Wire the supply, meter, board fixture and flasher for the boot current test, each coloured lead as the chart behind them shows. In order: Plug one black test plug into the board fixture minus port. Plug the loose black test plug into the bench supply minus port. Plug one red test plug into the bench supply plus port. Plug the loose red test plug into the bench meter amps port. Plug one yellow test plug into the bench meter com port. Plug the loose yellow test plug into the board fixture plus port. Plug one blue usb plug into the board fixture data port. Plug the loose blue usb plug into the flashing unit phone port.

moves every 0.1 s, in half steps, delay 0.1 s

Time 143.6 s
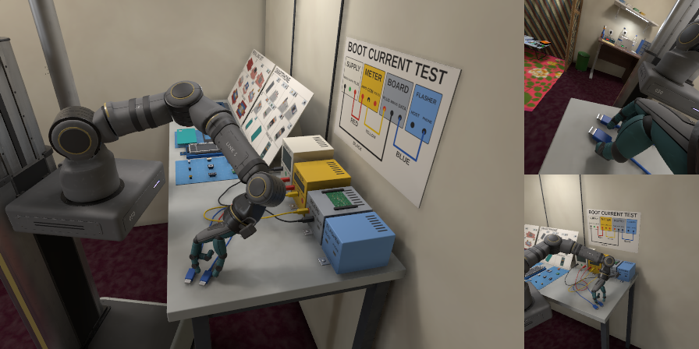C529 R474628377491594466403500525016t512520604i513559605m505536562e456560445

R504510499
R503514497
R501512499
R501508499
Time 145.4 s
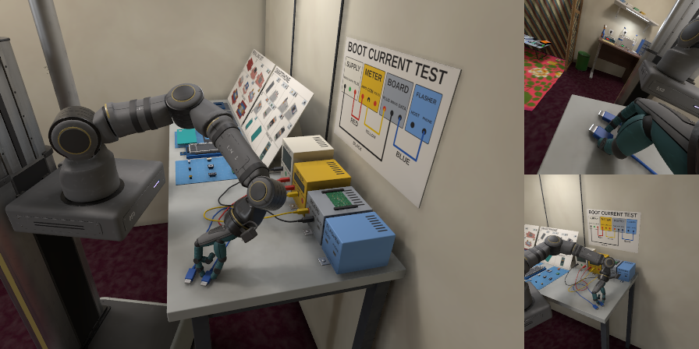C529 R474631377491594466403500524004t513526604i513550605m505536561e457561445

R501488499500498500500i508465477m500500497
R501470499500494500500
R499444499499488499500t503530486i506469483m500500497
R500426500500482500500t502523491i505476489e480454526
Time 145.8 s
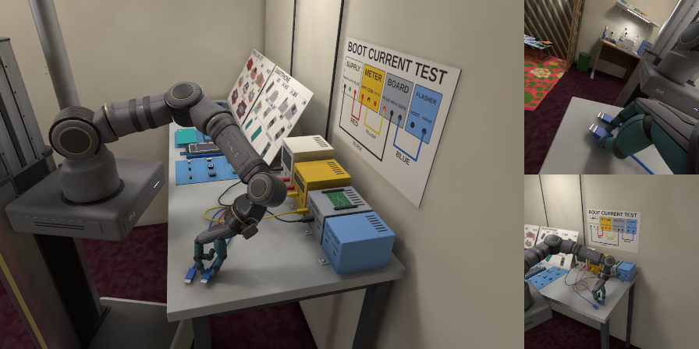C529 R474628377492594466403500522003t513528604i513550605m505537558e456560445

R511422509500468500500t501516494i503482493m500500497e474448534
R523434517500452500500
R540458526500436500500m500500498
R548482529500428500500
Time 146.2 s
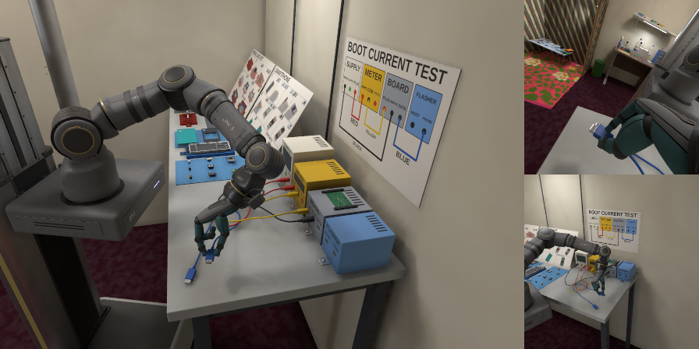C529 R478614379502594465400501495004t513527604i513551606m506537555e450551454

R554496532499426501500m500501498
R555500534499426501500
R553500535500426500500
R555502534500424500500e463472536
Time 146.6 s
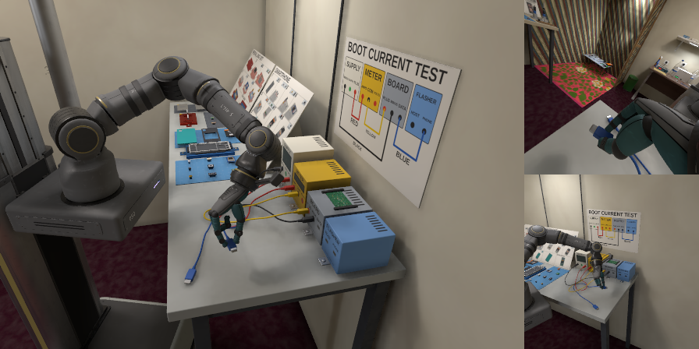C529 R487614385515594468410500456005t513527604i513551606m506538553e446549461

R554502532500424500500
R555502531500424500500t502519493i504479491
R556502533500424500500t503523491i505476489
R556502533500424500500t503526489i506473486
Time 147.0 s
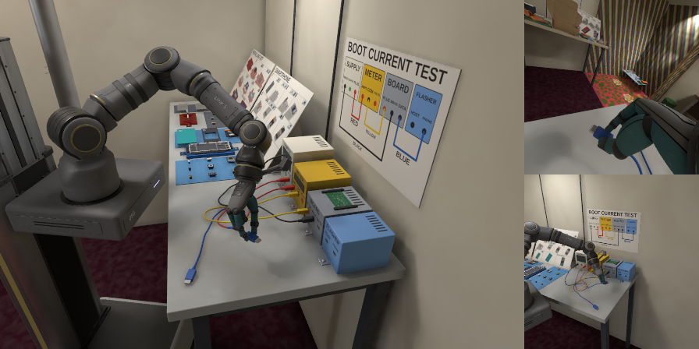C529 R498614392529594481445500417005t513527604i513550606m506538553e438543467

R556502533499424499500t504529486i507470483
R557504530501426499500t504533483i507467480
R564508531501430499500t505536480i508465477
R572516532500436500500
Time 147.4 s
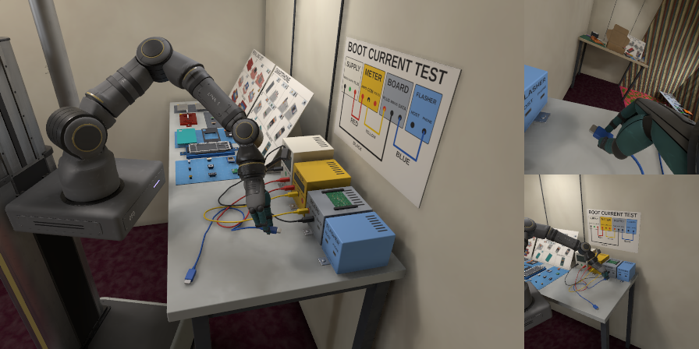C529 R508615398534594494482500402004t513527604i513550605m506538553e435539467

R578524529499448499500
R575528524501462499500
R559526517501476499500
R542518511501486499500
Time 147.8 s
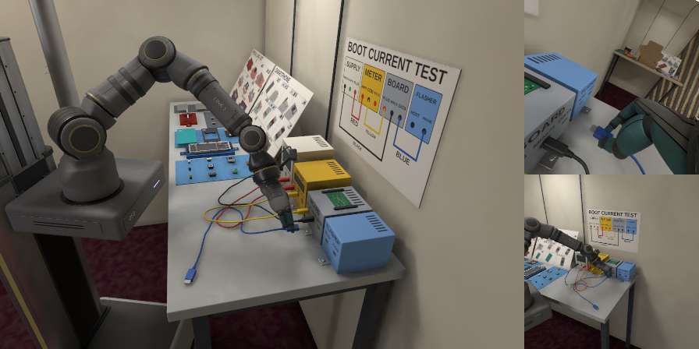C529 R521619404534594504513500401004t513527604i513550605m506538553e439538462

R522510504501492499500
Rt504530485i506470483
Rt503523491i504476489m500501499
Rt502517494i503482493
